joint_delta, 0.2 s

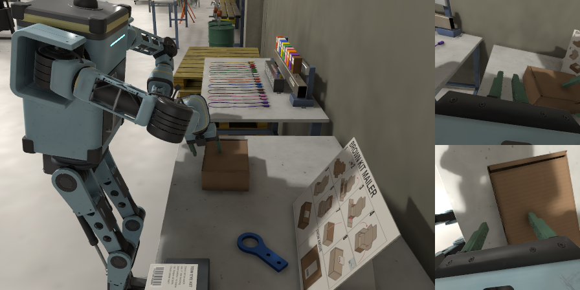R joints 83 21 -105 105 54 -55 7, 394 16 82, 21 33 -92, 98 -7 19, 86. L joints 68 57 -124 130 -49 -85 117, 373 242 141, 98 -7 -20, -7 -100 -1, 20. Torso joints 507. Base. Camera 444 -1153 725, -1 88 -47, 100 1 1

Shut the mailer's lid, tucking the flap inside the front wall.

R504501502500517501490499 L501501500501500500499500 B500500500
